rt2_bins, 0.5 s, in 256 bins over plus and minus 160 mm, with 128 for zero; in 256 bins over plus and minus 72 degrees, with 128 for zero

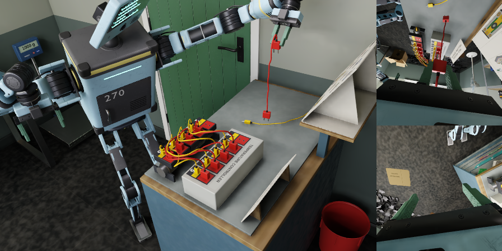R 321 -367 310, 0 0 -100, 0 100 0, 110. L 501 528 403, 19 -61 -77, 95 30 0, 31. Base. Camera 1362 -342 936, -71 36 -60, 52 85 -11

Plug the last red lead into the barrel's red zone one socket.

0 128 128 128 128 128 128 0 128 128 128 128 128 128 214 128 128 128
